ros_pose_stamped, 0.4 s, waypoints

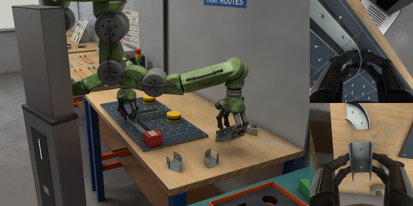R 386 -543 919, 0 0 -100, 16 99 0, 44, tips 18 -30 146, 18 29 145, -18 30 146, -18 -30 146. L 289 -4 858, 2 -3 -100, -50 87 -4, 1, tips 18 7 146, 18 -10 146, -18 -12 145, -18 5 145. Base. Camera -660 -1224 1475, 64 69 -34, 73 -68 -2
right_pose: {position: {x: 0.3856, y: -0.5430, z: 0.9189}, orientation: {x: 0.080, y: 0.997, z: 0.000, w: 0.000}}
right_gripper: {position: 0.0438}
right_thumb: {thumb_x: 0.0184, thumb_y: -0.0304, thumb_z: 0.1457}
right_index: {index_x: 0.0184, index_y: 0.0294, index_z: 0.1454}
right_middle: {middle_x: -0.0184, middle_y: 0.0297, middle_z: 0.1455}
right_ring: {ring_x: -0.0184, ring_y: -0.0301, ring_z: 0.1456}
left_pose: {position: {x: 0.2886, y: -0.0038, z: 0.8581}, orientation: {x: -0.258, y: 0.966, z: -0.018, w: 0.006}}
left_gripper: {position: 0.0010}
left_thumb: {thumb_x: 0.0183, thumb_y: 0.0067, thumb_z: 0.1459}
left_index: {index_x: 0.0184, index_y: -0.0104, index_z: 0.1464}
left_middle: {middle_x: -0.0184, middle_y: -0.0125, middle_z: 0.1454}
left_ring: {ring_x: -0.0184, ring_y: 0.0049, ring_z: 0.1452}
base: {forward: 0.0000, left: 0.0000, turn_left: 0.000}

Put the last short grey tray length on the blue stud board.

right_pose: {position: {x: 0.4045, y: -0.4235, z: 0.9194}, orientation: {x: 0.096, y: 0.995, z: 0.001, w: 0.000}}
right_gripper: {position: 0.0288}
right_thumb: {thumb_x: 0.0184, thumb_y: -0.0095, thumb_z: 0.1392}
right_index: {index_x: 0.0184, index_y: -0.0008, index_z: 0.1349}
right_middle: {middle_x: -0.0184, middle_y: -0.0005, middle_z: 0.1350}
right_ring: {ring_x: -0.0184, ring_y: 0.0002, ring_z: 0.1352}
left_pose: {position: {x: 0.2893, y: -0.0027, z: 0.8863}, orientation: {x: -0.258, y: 0.966, z: -0.018, w: 0.006}}
left_gripper: {position: 0.0191}
left_thumb: {thumb_x: 0.0183, thumb_y: 0.0204, thumb_z: 0.1461}
left_index: {index_x: 0.0184, index_y: -0.0219, index_z: 0.1459}
left_middle: {middle_x: -0.0184, middle_y: -0.0252, middle_z: 0.1455}
left_ring: {ring_x: -0.0184, ring_y: 0.0196, ring_z: 0.1452}
base: {forward: 0.0000, left: 0.0001, turn_left: 0.000}
